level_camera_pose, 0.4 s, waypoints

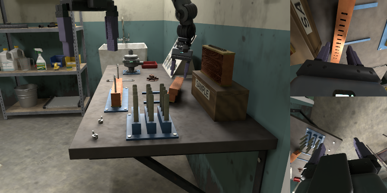R -114 59 495, 0 100 0, -73 0 -68, 94. L 159 266 1098, -14 99 -1, -96 -13 26, 53. Base. Camera 374, -1 33 95, 100 2 0
R472515374500600500427500432094 L540567524486599499404487526053 B500500500

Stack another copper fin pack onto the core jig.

R471515374 L538579524485599500405485526050
